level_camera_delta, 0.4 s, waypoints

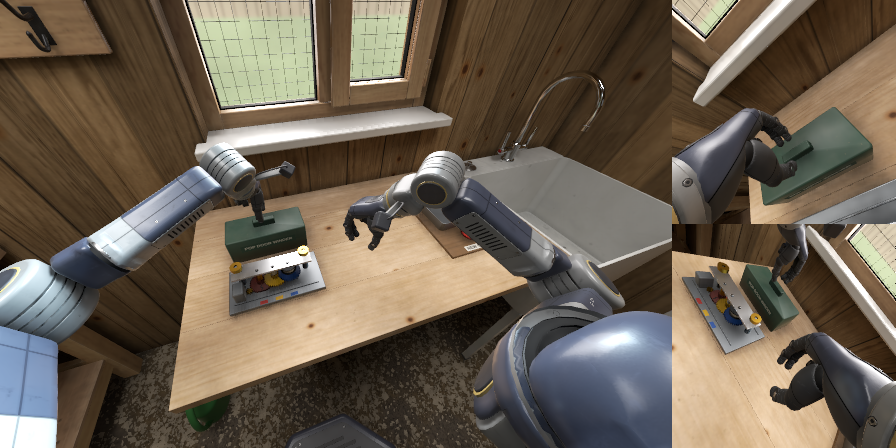R 62 407 374, 0 100 0, -73 0 68, 36, tips 15 21 125, 24 72 126, 6 72 125, -10 40 66, -21 39 60. L -206 414 478, 0 100 4, 31 4 -95, 31, tips 15 -24 124, 24 -70 126, 6 -69 126, -10 -42 59, -22 -40 53. Base. Head -18 43. Camera 543, 0 69 72, 100 0 0

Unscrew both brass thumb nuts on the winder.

R414516508500519500502t500500500i500501500m500502500r500500500l500500500 L486499450498550501507t500504500i500497500m500496500r500501507l501501505 B500500500
